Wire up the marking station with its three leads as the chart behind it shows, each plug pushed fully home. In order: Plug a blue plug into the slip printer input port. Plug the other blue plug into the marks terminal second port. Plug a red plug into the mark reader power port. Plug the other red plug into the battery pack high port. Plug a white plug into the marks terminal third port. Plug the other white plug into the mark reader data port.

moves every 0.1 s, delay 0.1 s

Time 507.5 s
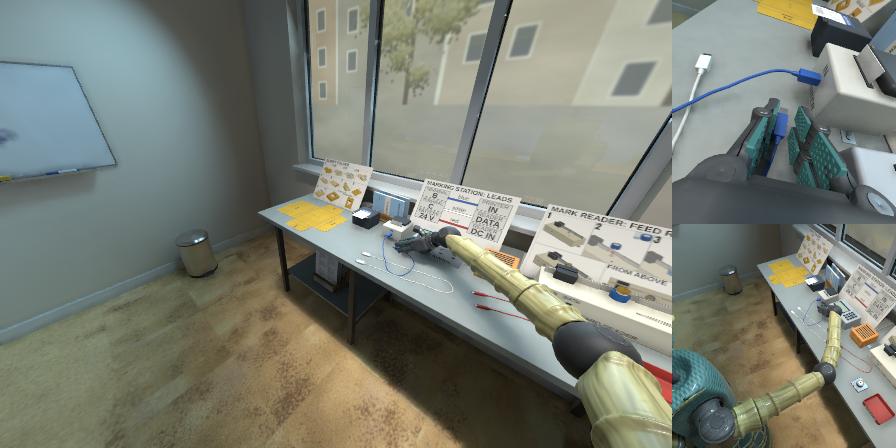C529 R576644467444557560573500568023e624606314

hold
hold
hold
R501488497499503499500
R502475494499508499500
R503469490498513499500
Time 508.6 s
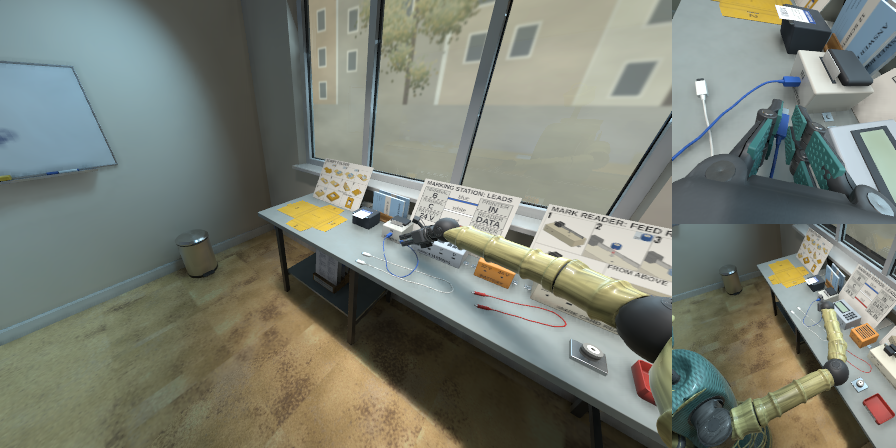C529 R577631460468563571592501540015e637582307

R501492486494519499500
R502493487495518498500
R503494487497518498500
R504495488498519499500
R504497489499519499500
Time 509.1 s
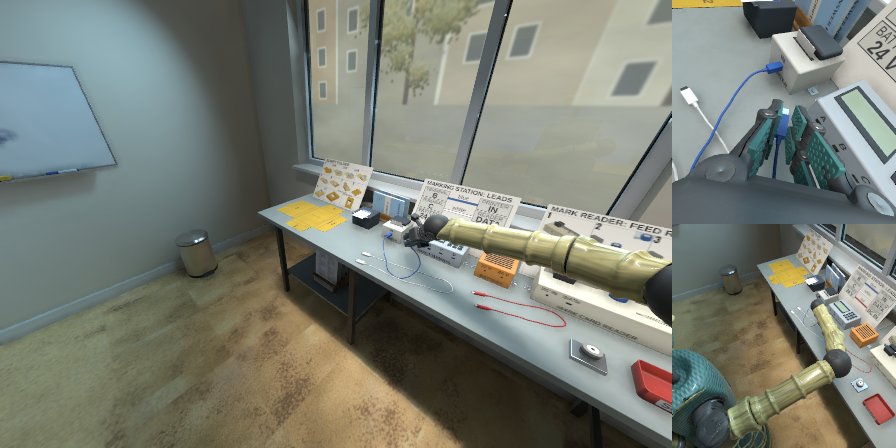C529 R579628452494568573600500508015e636562306

R505499489500519498500
R506501490501519498500
R507502491502519498500
R507503491504519498500
R507504491505519498500
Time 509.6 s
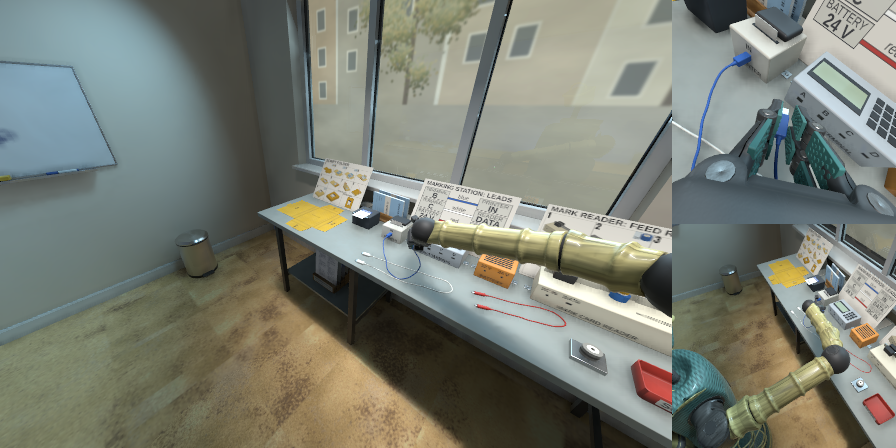C529 R582628447521566572596498473015e633557308

R508505492504519498500
R508506492504519498500
R508508493505518498500
R509510495505518498500
R511514500503515499500
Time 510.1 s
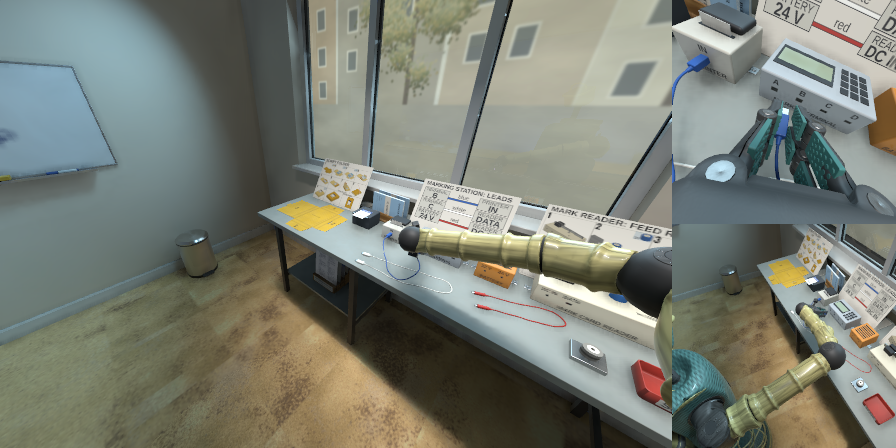C529 R587631442546559567582500443015e628559312

R510517505501512499500
R506512505
R501504502
hold
hold
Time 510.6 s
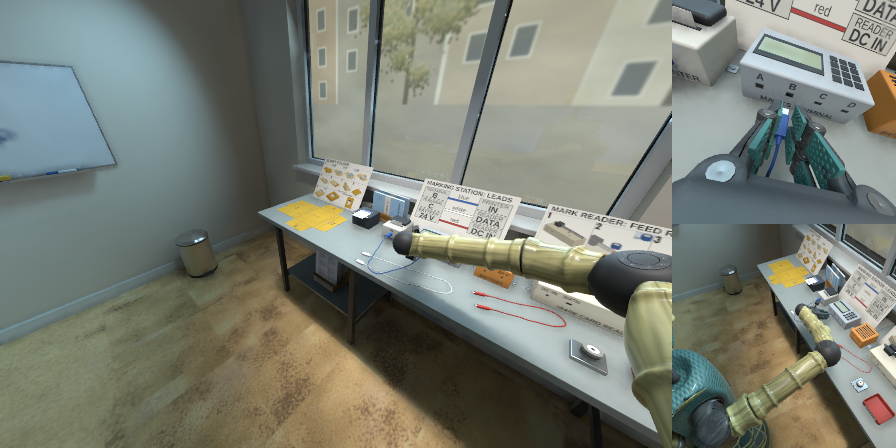C529 R590636444556557561574500432015e623564316

hold
R506501506500501500500
R512500511
R513500512
R510499509
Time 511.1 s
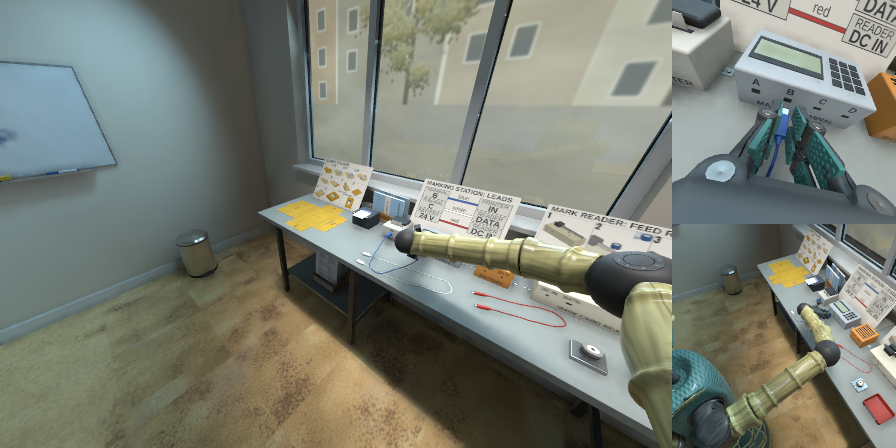C529 R594636447556557560573500432015e622565316

R506499506
R504499504
R503500503
R503499503
R502500503
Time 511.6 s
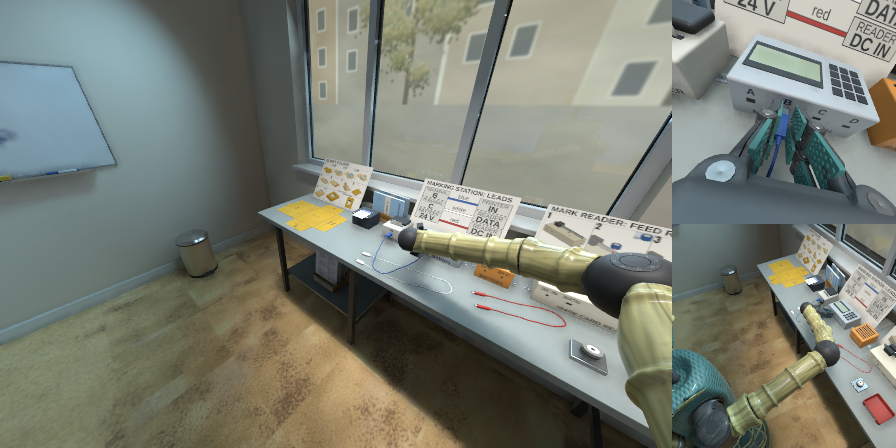C529 R597636450556557560573500432015e622566317

R502500503
R502500503
hold
hold
hold
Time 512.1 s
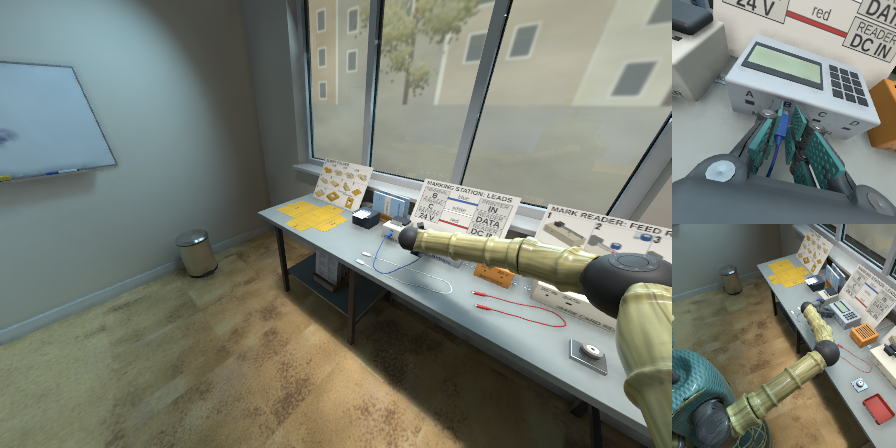C529 R597636451556557560573500432015e622566317

R505499504
R509499506
R510499507
R510499507
R507499505
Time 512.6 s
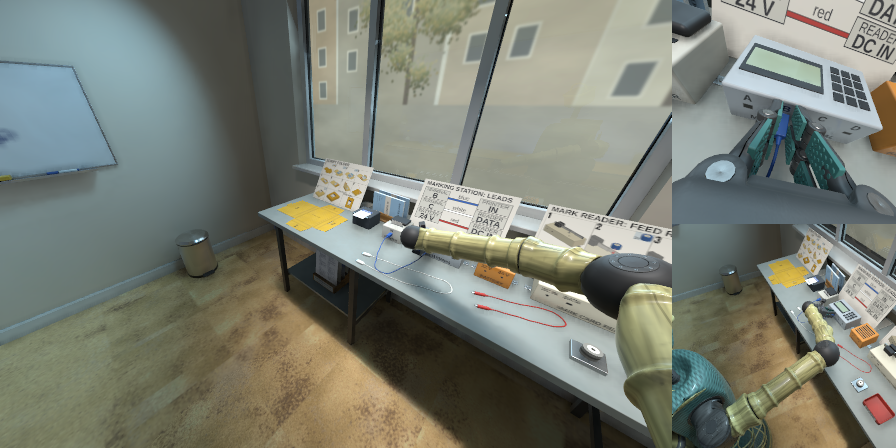C529 R599636452555558560573500432015e622566317

hold
R504500503
R501500501
R499500500
R498500499
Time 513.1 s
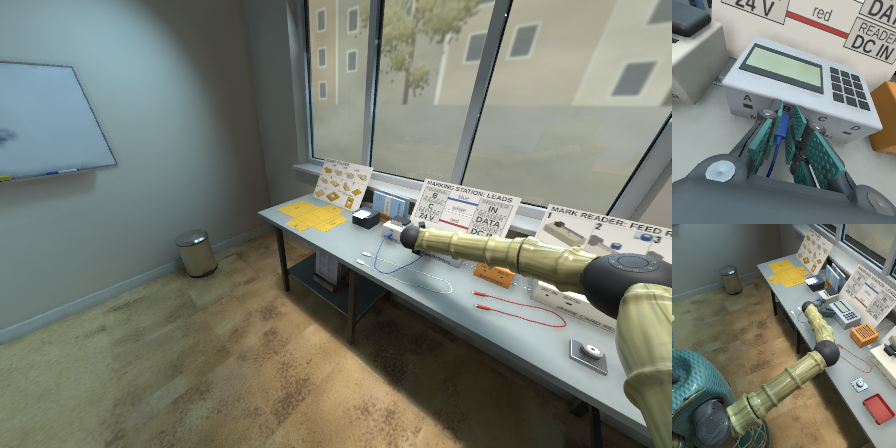C529 R599636452556557560573500432015e622566317

hold
hold
R499499499499500500513
hold
hold
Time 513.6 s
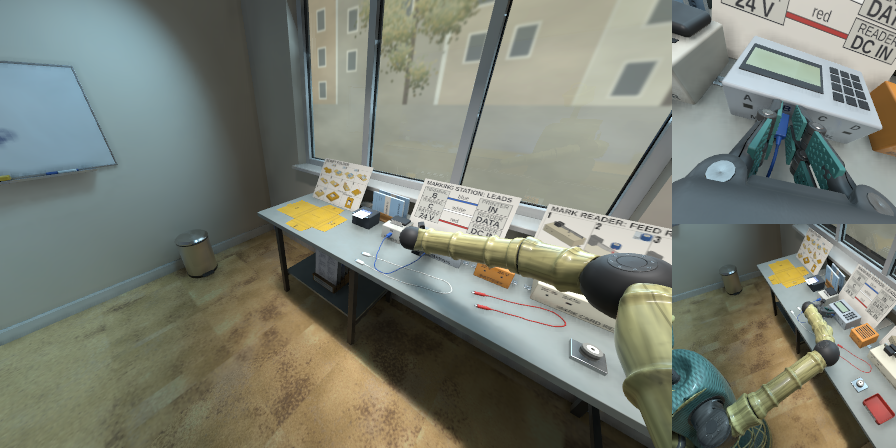C529 R598636452556557560573500432021e621566317

hold
R497494496500500500505
R491484489500499500500
R491478482499495501500
R498480478496489502500
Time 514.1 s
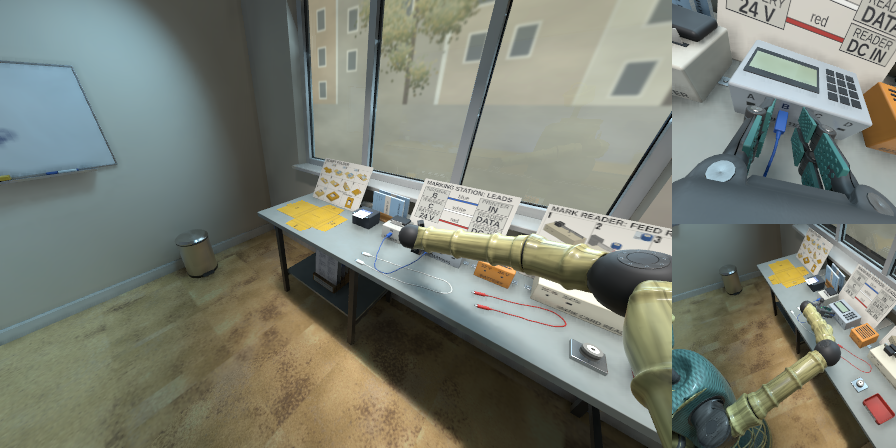C529 R596631448555557561574500433033e623564316

R506486478494485503500
R511492480493484504500
R511494481493483504500
R511495481494482504500
R512495481494482503500
